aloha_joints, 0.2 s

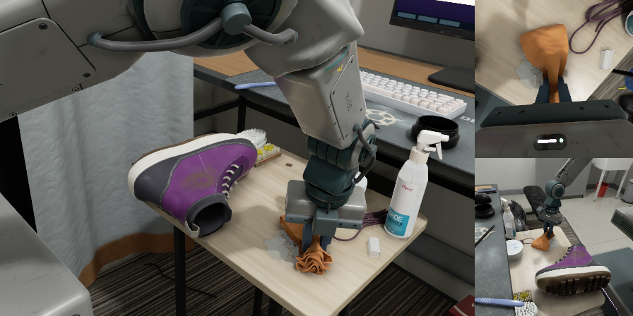R joints -49 62 37 88 -38 36 -31, 200 567 588, -14 16 -98, 77 63 0, 15. Torso joints 317. Camera 480 76 1040, -60 64 -48, 71 71 5
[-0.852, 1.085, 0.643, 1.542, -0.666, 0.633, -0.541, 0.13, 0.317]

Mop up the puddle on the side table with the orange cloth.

[-0.886, 1.084, 0.632, 1.539, -0.668, 0.623, -0.512, 0.08, 0.317]
